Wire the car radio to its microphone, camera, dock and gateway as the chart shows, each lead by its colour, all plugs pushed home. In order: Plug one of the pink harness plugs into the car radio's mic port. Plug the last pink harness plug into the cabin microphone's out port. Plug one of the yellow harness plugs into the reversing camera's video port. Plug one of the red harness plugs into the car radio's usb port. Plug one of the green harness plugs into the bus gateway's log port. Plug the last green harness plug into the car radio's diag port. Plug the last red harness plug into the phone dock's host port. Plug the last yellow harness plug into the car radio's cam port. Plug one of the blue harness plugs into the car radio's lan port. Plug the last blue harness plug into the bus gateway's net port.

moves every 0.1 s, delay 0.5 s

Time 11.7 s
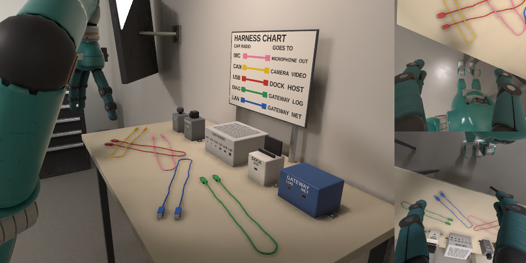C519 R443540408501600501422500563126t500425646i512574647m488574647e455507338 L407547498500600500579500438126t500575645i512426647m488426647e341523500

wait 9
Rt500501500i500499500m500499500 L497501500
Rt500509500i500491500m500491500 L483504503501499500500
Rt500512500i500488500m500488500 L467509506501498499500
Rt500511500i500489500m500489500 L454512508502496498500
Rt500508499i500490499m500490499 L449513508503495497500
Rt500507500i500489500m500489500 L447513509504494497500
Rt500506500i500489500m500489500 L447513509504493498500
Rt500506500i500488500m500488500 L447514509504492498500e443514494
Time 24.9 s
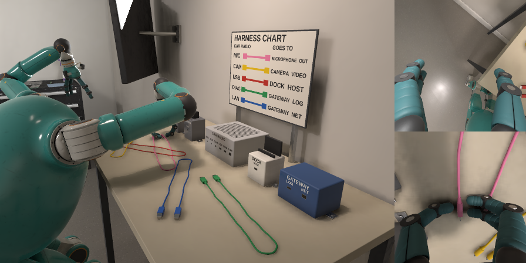C519 R462609553498600501411498455021t500480630i512518630m488519629e489557484 L354568594511597523590500456126t500575645i512426647m488426647e285551572

Rm500500502
Rt500501501i500499501
Rt500502500i500498501m500499501
hold
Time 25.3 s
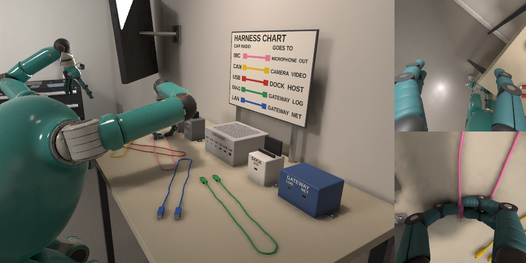C519 R462610553499600500410499456006t500488625i512510627m488513627e489558484 L354568594511597523590500456126t500575645i512426647m488426647e285551572

Rm500499501
Rt500502500m500499501
hold
Ri500498501m500499501
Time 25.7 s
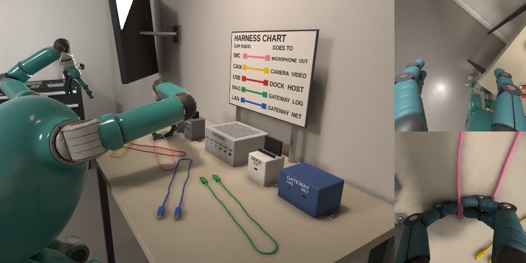C519 R462610553500600500410500456006t500488627i512510628m488512628e489557484 L354568594511597523590500456126t500575645i512426647m488426647e285551572

Rt500503500m500498501
R500501500t500505498i500496499m500496499
R500497501t500507497i500495498m500495498
R500496501t500507497i500494498m500494498
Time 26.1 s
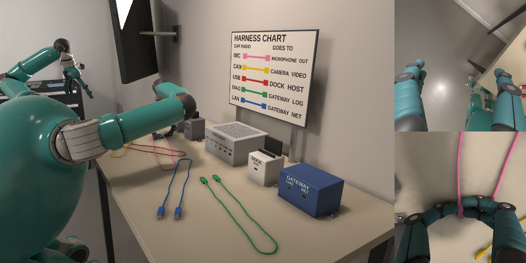C519 R462610553500600500410500456005t500488627i512509628m488512628e489557484 L354568594511597523590500456126t500575645i512426647m488426647e285551572

R500497500t500507497
hold
Rt500507496i500493497m500494498
Rt500508496
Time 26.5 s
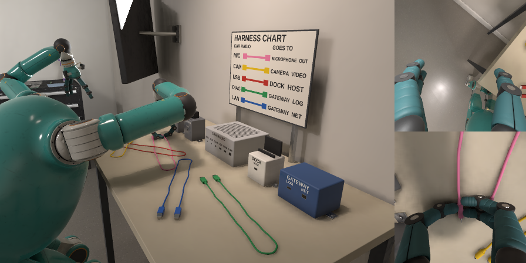C519 R462609553500600500410500456004t500489627i512509629m488511629e489557484 L354568594511597523590500456126t500575645i512426647m488426647e285551572

hold
hold
R500498500
R500495500
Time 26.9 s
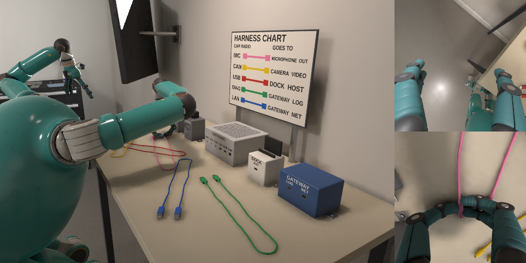C519 R462609553500600500410500455003t500490628i512509630m488511629e489557484 L354568594511597523590500456126t500575645i512426647m488426647e285551572

R500492500
R500490500
R500487500
R501484500
R501483500
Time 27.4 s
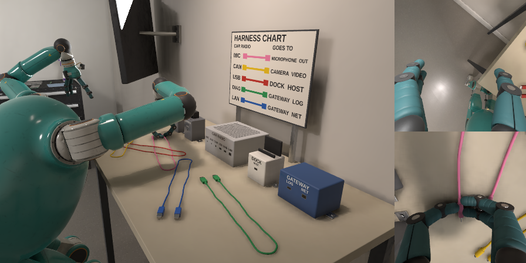C519 R462609553500600500410500456003t500490628i512508630m488511630e489556484 L354568594511597523590500456126t500575645i512426647m488426647e285551572

R500485500
R500489500
R500493501
R500496501
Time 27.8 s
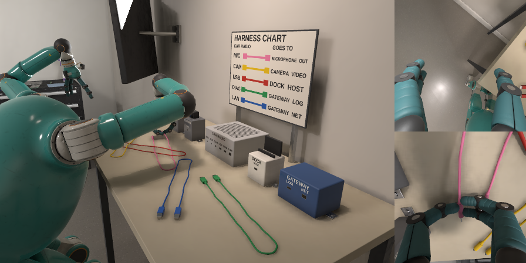C519 R462604553500600500410500455003t500490628i512508630m488511630e488554484 L354568594511597523590500456126t500575645i512426647m488426647e285551572

hold
hold
hold
R505496490500502500500
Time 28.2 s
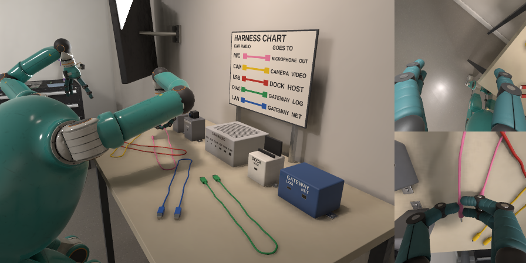C519 R462598553500600500410500455003t500490628i512508630m488511630e487551484 L354568594511597523590500456126t500575645i512426647m488426647e285551572

R511490480500506500500
R517488469499517500500
R521490462498528500500
R524494458498536500500
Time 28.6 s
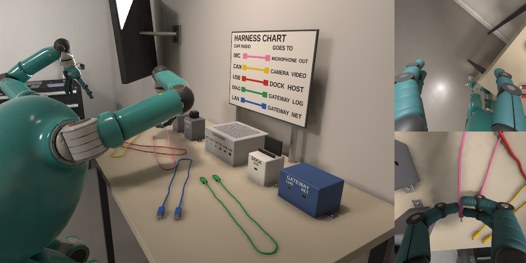C519 R462597553500600500410500455003t500490628i512508630m488511630e487551484 L354568594511597523590500456126t500575645i512426647m488426647e285551572

R524497456498541500500
R524499455498542500500e514493453
R525500455498543500500
R525500456498543500500
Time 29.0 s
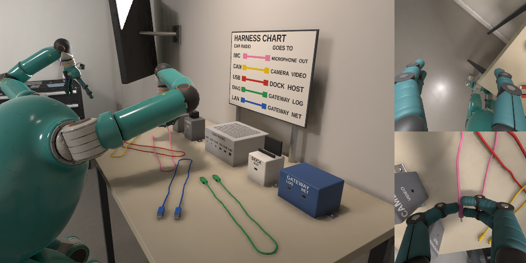C519 R468593544500600500404500472003t500490628i512508630m488511630e491549477 L354568594511597523590500456126t500575645i512426647m488426647e285551572

R525502457498542501500
R526504461498539501500
R526507468499534501500
R523511482499521501500
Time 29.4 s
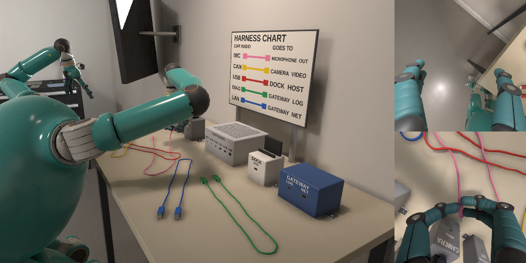C519 R479592525499600498405500532003t500490628i512508630m488511630e499546459 L354568594511597523590500456126t500575645i512426647m488426647e285551572

R520515494499510500500
R515513502
R509509503
R504504502
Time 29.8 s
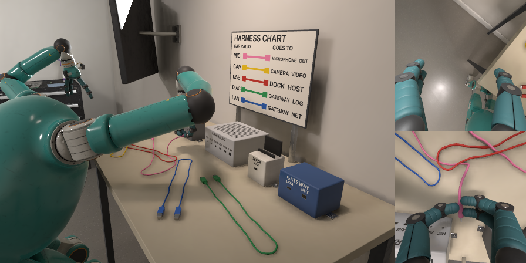C519 R490593507496600497440500580003t500490628i512508630m488511630e502546438 L354568594511597523590500456126t500575645i512426647m488426647e285551572

R502501501
hold
hold
hold
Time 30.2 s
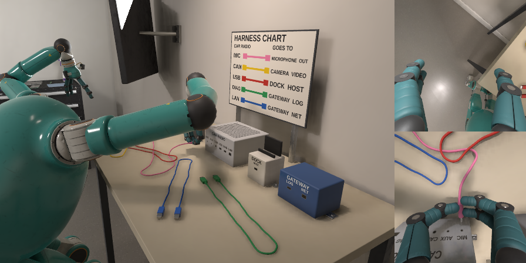C519 R498599505495600497452500588003t500490628i512508630m488511630e503549433 L354568594511597523590500456126t500575645i512426647m488426647e285551572

R503498502
R507496504500499501500
R508496505500498501500
R508497504
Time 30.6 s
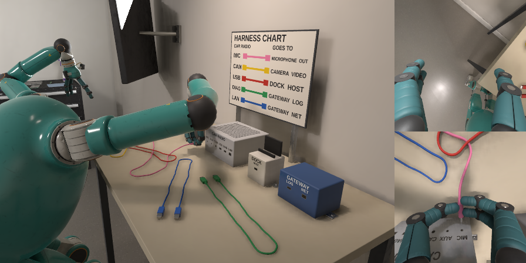C519 R499599505495600497452500588003t500490628i512508630m488511630e503549433 L354568594511597523590500456126t500575645i512426647m488426647e285551572

R506500503
R505503502
R504505502
R504505502
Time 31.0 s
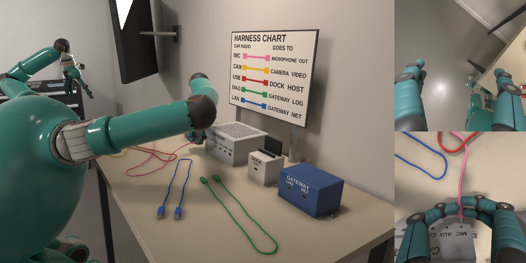C519 R500598506494600497451500587003t500490628i512508630m488511630e503549434 L354568594511597523590500456126t500575645i512426647m488426647e285551572

R503503502
R503500502
R504499502
R504498502
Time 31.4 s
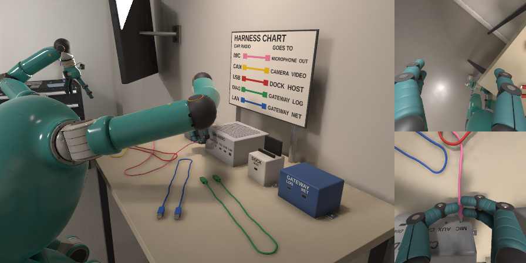C519 R503598507495600497451500587003t500490628i512508630m488511630e503550436 L354568594511597523590500456126t500575645i512426647m488426647e285551572

R504499502
hold
hold
R502499502t500509494i500491495m500492496
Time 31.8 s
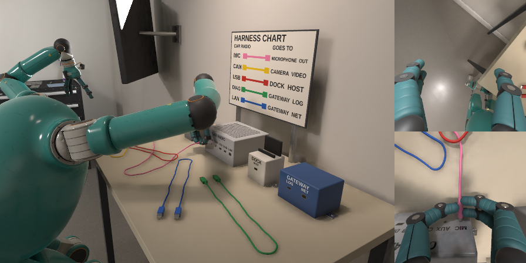C519 R504599508495600497451500587003t500490629i512509630m488510630e504550437 L354568594511597523590500456126t500575645i512426647m488426647e285551572

R504499503t500511493i500490494m500491495
R505499503
R506499503501500500500i500489494e499496502
R507499504
R508499505
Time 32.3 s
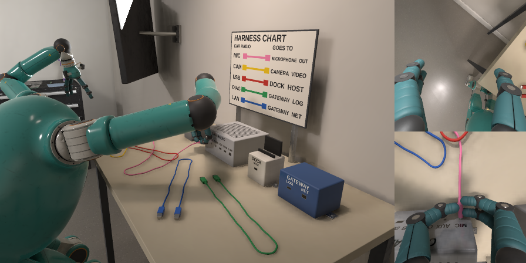C519 R505599509495600497451500587003t500490629i512509630m488510630e504550437 L354568594511597523590500456126t500575645i512426647m488426647e285551572

R508500505
R508500505
hold
hold
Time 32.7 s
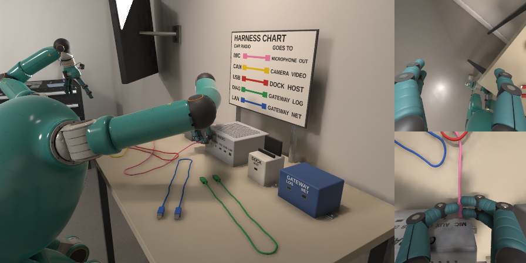C519 R505599509494600497450500587002t500490629i512508630m488510630e503550438 L354568594511597523590500456126t500575645i512426647m488426647e285551572

hold
R504499502
R502499501t500509494i500492495m500493496
R501500501t500503498i500497499m500498499
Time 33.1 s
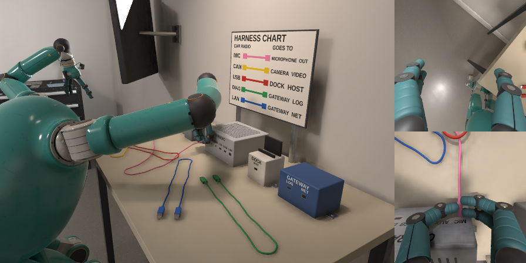C519 R507599510494600497450500587002t500489629i512508631m488509630e503549438 L353568594511597523590500456126t500575645i512426647m488426647e285552572

Rt500499500i500501500m500501500
Rt500498500i500502500m500502500
Rt500497500i500504500m500504500
Rt500496500i500504500m500505500
Rt500496500i500504500
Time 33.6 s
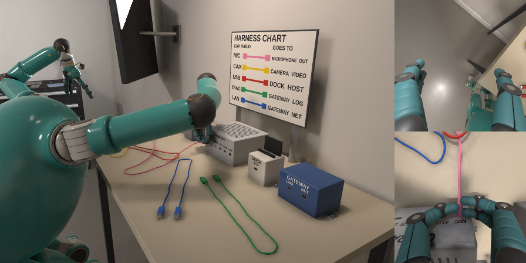C519 R507599510494600497450500587002t500489629i512508631m488509630e503549438 L354568594511597523590500456126t500575645i512426647m488426647e285552572

Rt500498500m500504500
hold
hold
hold
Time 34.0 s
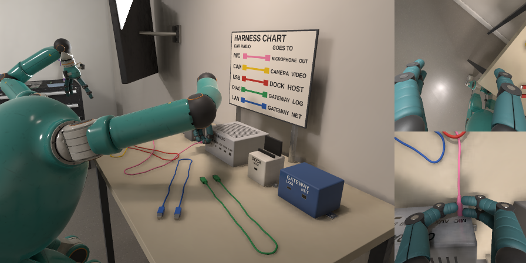C519 R507599510495600497451499587006t500487629i512510631m488511630e503549438 L354568594511597523590500456126t500575645i512426647m488426647e285552572

hold
R500496500
R499491500t500496500i500505500m500504501
R492484500t500488501i500514500m500515501
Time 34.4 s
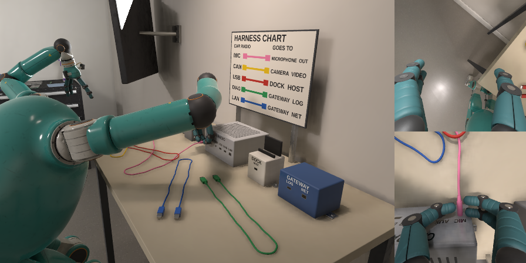C519 R507599510494600497451500587014t500484629i512514631m488516629e503549438 L354568594511597523590500456126t500575645i512426647m488426647e285552572

R484480502t500483502i500517500m500517502
R472483513m500512500
R462490525500499500500
R458496532500494500500
R457499535500486499500t500499500
R457500536500476499500t500500499
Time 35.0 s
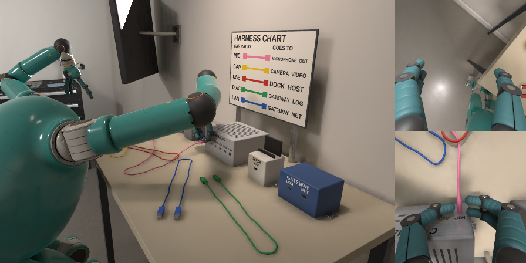C519 R505595510494600497451499587022t500480629i512518631m488520630e503548438 L354568594511597523590500456126t500575645i512426647m488426647e285552572

R458500535501469499500e488497542
R458501535502465500500t500501499e485497542
R458503535502464500500
R460506533502463500500
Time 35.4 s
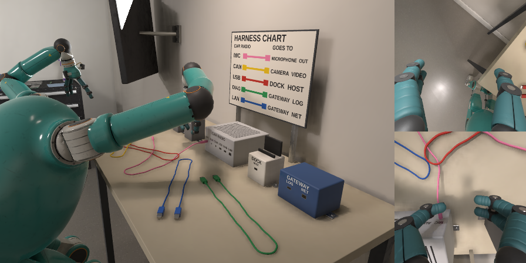C519 R488590520495600497445500584048t500467631i512531631m488532630e500545452 L354568594511597523590500456126t500575645i512426647m488426647e285552572

R464509529502464500500
R470512523502464500500
R476513518502466500500
R483511512502473500500
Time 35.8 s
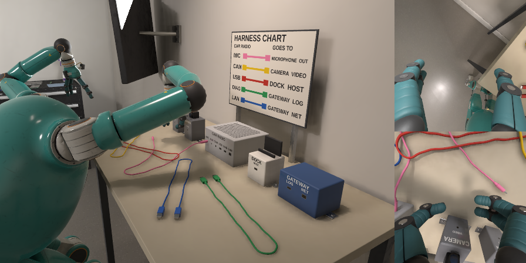C519 R472590534498600497417500555048t500467630i512531631m488532630e496544466 L354568594511597523590500457126t500575645i512426647m488426647e285551572

R489508508501482500500
R495505504501491501500
hold
R501500500500500500500
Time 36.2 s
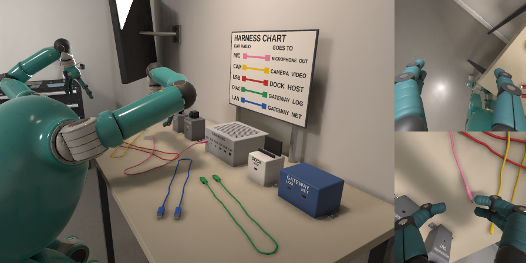C519 R455594547500600498400500497047t500467630i512531631m488532630e487548483 L354568594511597523590500456126t500575645i512426647m488426647e285551572

hold
hold
R501508492500501500500t500503499i500495499m500496500
R503517485500503500500t500511499i500488499m500488500
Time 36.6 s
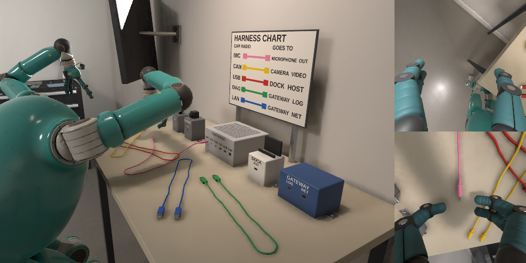C519 R450598550500600500403500474047t500467630i512531631m488532630e486550485 L354568594511597523590500456126t500575645i512426647m488426647e285551572

R504522485500503500500i500488500
R503522490500503500500t500509500i500493500
R501518495t500503499i500499499m500499499
R500513498t500498500i500497500m500497500
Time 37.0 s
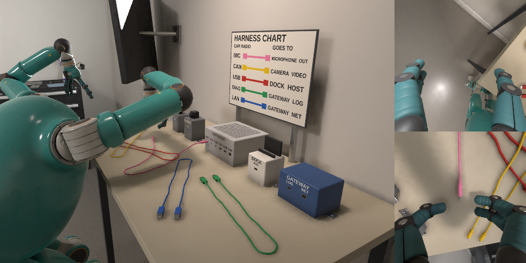C519 R451597550500600500403500474047t500467630i512531631m488532630e486550486 L354568594511597523590500456126t500575645i512426647m488426647e285551572

Rt500500501m500497500
R500502500t500502501
Rt500501500i500499500m500499500
Rt500507497i500495498m500495498
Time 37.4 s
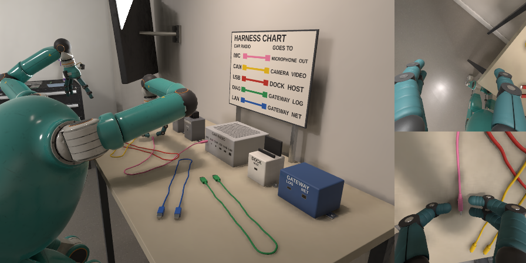C519 R452606545500600500402500478027t500477629i512521631m488521630e490554481 L354568594511597523590500456126t500575645i512426647m488426647e285551572

Rt500508496i500493497m500494498
Rt500504498i500496499m500497499
Rt500502500i500498500m500498500
Rt500501503i500498502m500497502
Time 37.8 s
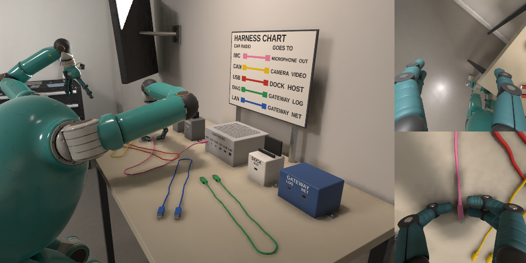C519 R452609544500600500402500479024t500478630i512518630m488519630e491556481 L354568594511597523590500456126t500575645i512426647m488426647e285551572

Ri500497502
Rt500503501i500497501m500497501
Rt500504500i500496500m500495500
Rt500504500i500495500
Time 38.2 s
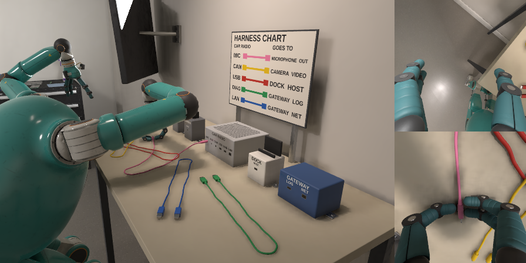C519 R452609544500600500402500479012t500484627i512513629m488514629e491556481 L354568594511597523590500456126t500575645i512426647m488426647e285551572

Rt500499500i500495500m500500501
Rt500501499i500499499m500499499
Rt500504498i500498498m500497498
Rt500507497i500497498m500495498
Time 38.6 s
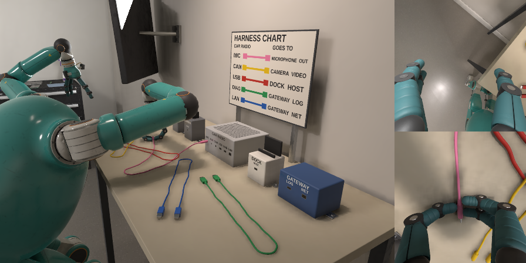C519 R452609544500600500402500479006t500487629i512510630m488511630e491556481 L354568594511597523590500456126t500575645i512426647m488426647e285551572

Ri500496498m500495498
hold
hold
R500498500
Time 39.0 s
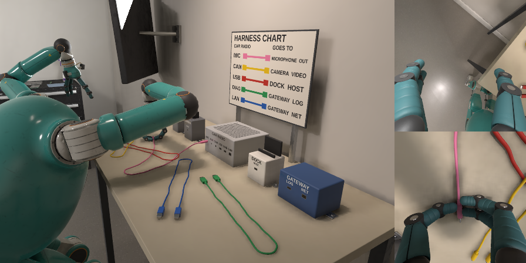C519 R452609544500600500402500479005t500487629i512508630m488510630e491556481 L354568594511597523590500456126t500575645i512426647m488426647e285551572

R500496500
R500493500
R500490500
R500487500
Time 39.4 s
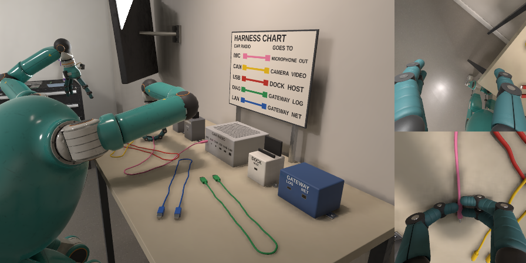C519 R452609544500600500402500479003t500488629i512508630m488509631e491556481 L354568594511597523590500456126t500575645i512426647m488426647e285551572

R500484500
R500483500
R500484500
R500488501
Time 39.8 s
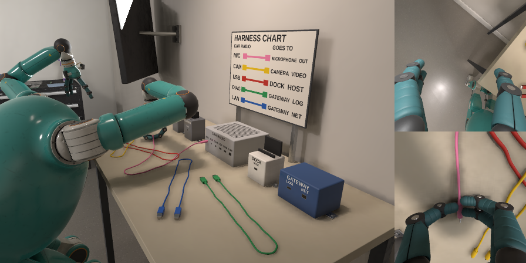C519 R452606544500600500402500479003t500488629i512508630m488509631e490554481 L354568594511597523590500456126t500575645i512426647m488426647e285551572

R500493500
R500497500
hold
hold
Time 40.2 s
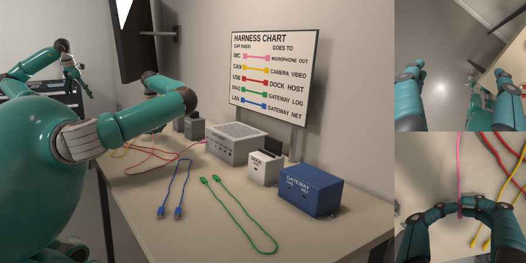C519 R452599544500600500402500479003t500488629i512508630m488509631e490551481 L354568594511597523590500456126t500575645i512426647m488426647e285551572

hold
hold
R501499506500502500500t500506496i500495497m500494497
R502497513500507500500t500508495i500493496m500493496
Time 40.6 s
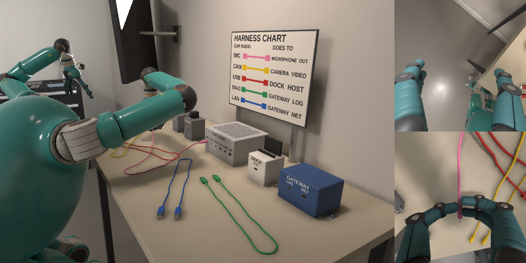C519 R452597544500600500402500479003t500488629i512508630m488509631e489550481 L354568594511597523590500456126t500575645i512426647m488426647e285551572

R503495519500518500500t500509495m500492496
R504494523500530500500
R505494527499537499500
R506496529499539499500
R507498527500541500500
R509501523500540500500
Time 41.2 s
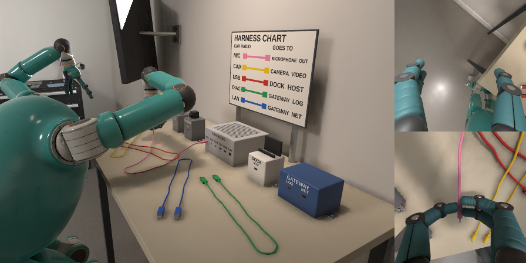C519 R453597548500600500401500487002t500489629i512508630m488509630e487549484 L354568594511597523590500456126t500575645i512426647m488426647e285551572

R510505519500539500500
R510507514500535500500
R509508510500523500500
R508508506500511499500
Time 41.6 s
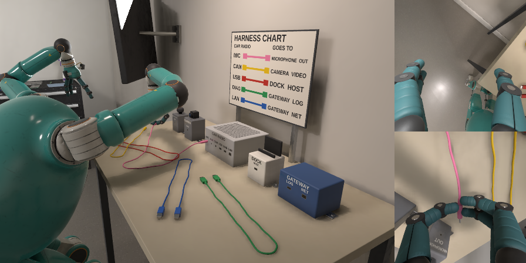C519 R455594560499600498409500540002t500489629i512508630m488509630e479547492 L354568594511597523590500457126t500575645i512426647m488426647e285551572

R506507504
R504505502501501500500
R502502501501500500500
hold
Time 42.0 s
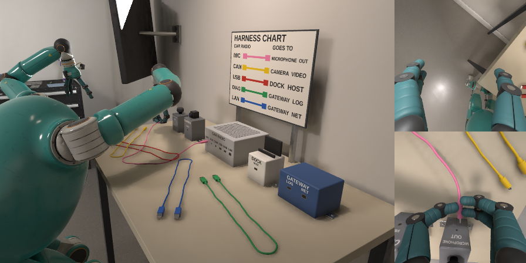C519 R458596566498600498439500579002t500489629i512508630m488509630e475548496 L354568594511597523590500456126t500575645i512426647m488426647e285551572

R500500500
hold
hold
R503499502
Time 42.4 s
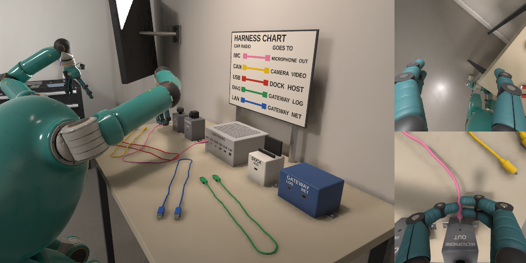C519 R461599569498600498448500585002t500489629i512508630m488509630e475550497 L354568594511597523590500456126t500575645i512426647m488426647e285551572

R506497504499499501500
R507497505
R506498505500499501500
R505500503
R504503502
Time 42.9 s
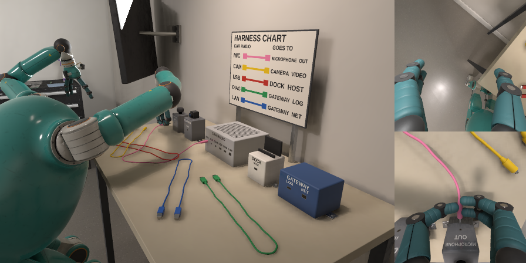C519 R461599569498600499447500585002t500489629i512508630m488509630e475550496 L354568594511597523590500456126t500575645i512426647m488426647e285551572

R504505502
R504505502
R504503502
R504501502
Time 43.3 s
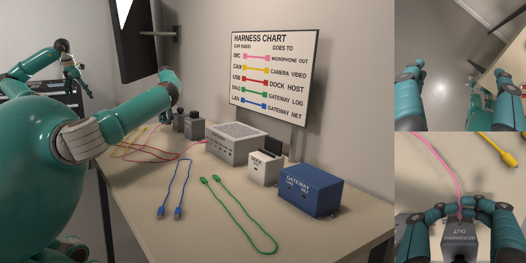C519 R464598570497600498446500584002t500489629i512508630m488509630e473550498 L354568594511597523590500456126t500575645i512426647m488426647e285551572

R505499503
R506499503
R505499502
hold
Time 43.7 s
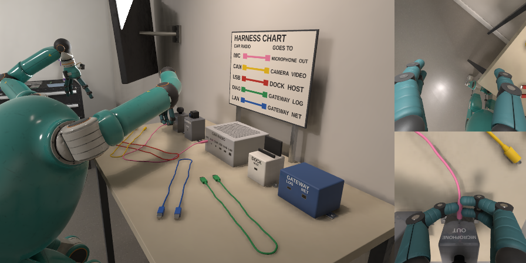C519 R466600571497600498446500584002t500489629i512508631m488509630e472551499 L354568594511597523590500456126t500575645i512426647m488426647e285551572

R503500501500500500500
hold
hold
R504500502t500512493i500490495m500490495
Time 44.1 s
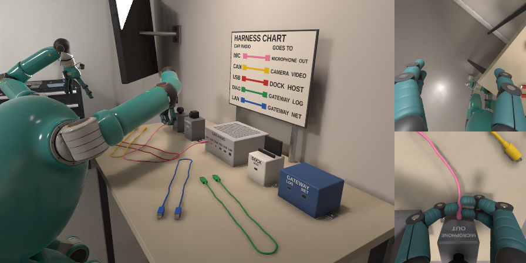C519 R466599572497600498446500584002t500489629i512508631m488508630e472551500 L354568594511597523590500456126t500575645i512426647m488426647e285551572

R506499503t500512492i500490494m500490494
R507499504i500489494
R508500504t500513492m500490494
R509501505
R510501505
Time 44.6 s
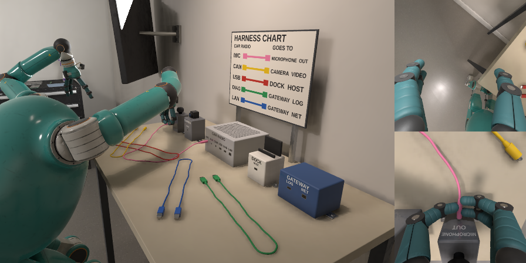C519 R467599572497600498446500584002t500489629i512508631m488508630e472551500 L354568594511597523590500456126t500575645i512426647m488426647e285551572

R511501505
R511501506
R509501505
hold
